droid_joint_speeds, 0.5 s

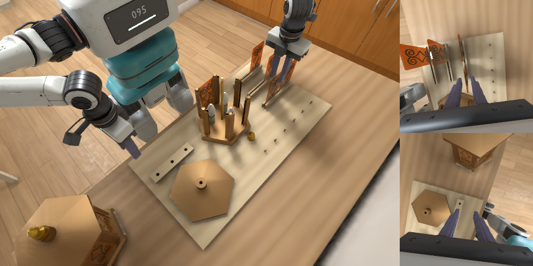R joints 132 58 -126 122 -72 80 136, 372 -260 213, 0 0 -100, -98 -18 0, 44. L joints 110 57 -115 99 100 -81 -48, 467 314 164, 0 -1 -100, 100 5 0, 26. Torso joints 367. Base. Camera 763 -265 781, -43 29 -85, 66 75 -8

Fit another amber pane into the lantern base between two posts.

[0.00, 0.00, 0.00, 0.00, 0.00, 0.00, 0.00, 0.66, -0.08, 0.00, -0.02, 0.00, -0.05, 0.08, 0.01, 0.80, 0.000, 0.000, 0.000, 0.000]
